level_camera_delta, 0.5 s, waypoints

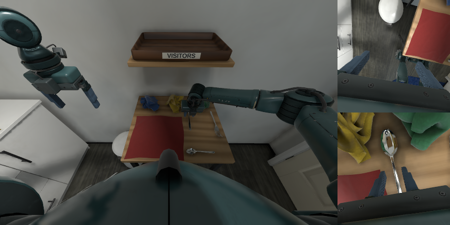R 120 497 432, 0 97 26, 100 0 -1, 38. L -305 262 275, 0 100 0, 100 0 0, 110. Base. Head 0 48. Camera 535, 0 74 67, 100 0 0

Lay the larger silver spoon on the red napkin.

R502523503500502501494 B500500500 E501500
